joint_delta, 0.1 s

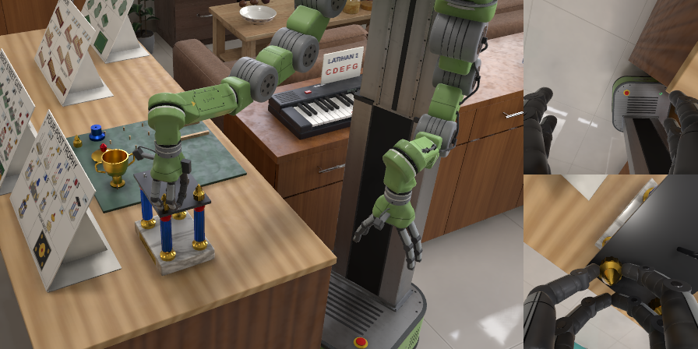R joints 0 40 30 33 133 130 -68, 664 -196 973, -1 0 -100, -93 -36 1, 21, tips 19 -18 146, 18 19 146, -18 6 142, -18 -6 142. L joints 10 -34 60 88 118 151 -163, 384 252 908, 0 0 -100, 0 -100 0, 126, tips 18 74 147, 18 -74 147, -18 -74 147, -18 74 147. Torso joints 759. Base. Camera 1532 731 1956, -65 -49 -58, -63 78 4

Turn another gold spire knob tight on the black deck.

R499542428531503497793486t500513495i500481493m500494497r500506497 L501501500499500500500500 B500500500
